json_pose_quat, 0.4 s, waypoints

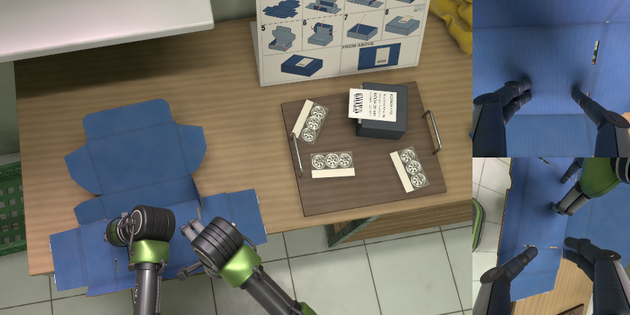R 449 67 109, 44 32 -84, 79 31 53, 42, tips 0 -30 146, 12 29 147, -12 29 147. L 498 210 20, 6 -1 -100, 7 100 -1, 61, tips 0 41 146, 12 -38 146, -12 -38 147. Base. Camera 280 0 1354, 27 -4 -96, -17 -98 0
{"right": {"position": [0.449, 0.067, 0.109], "rotation": [0.099, 0.526, 0.802, 0.265], "gripper": 0.042, "thumb": [0.000, -0.030, 0.146], "index": [0.012, 0.029, 0.147], "middle": [-0.012, 0.029, 0.147]}, "left": {"position": [0.498, 0.210, 0.020], "rotation": [0.032, 0.036, 0.999, -0.005], "gripper": 0.061, "thumb": [0.000, 0.041, 0.146], "index": [0.012, -0.038, 0.146], "middle": [-0.012, -0.038, 0.147]}, "base": [0.000, 0.000, 0.000]}

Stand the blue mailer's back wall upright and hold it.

{"right": {"position": [0.454, 0.061, 0.108], "rotation": [0.083, 0.545, 0.792, 0.263], "gripper": 0.061, "thumb": [0.000, -0.042, 0.146], "index": [0.012, 0.041, 0.147], "middle": [-0.012, 0.041, 0.147]}, "left": {"position": [0.492, 0.211, 0.010], "rotation": [0.026, 0.039, 0.999, 0.000], "gripper": 0.059, "thumb": [0.000, 0.038, 0.146], "index": [0.012, -0.037, 0.148], "middle": [-0.012, -0.038, 0.146]}, "base": [0.000, -0.001, -0.001]}
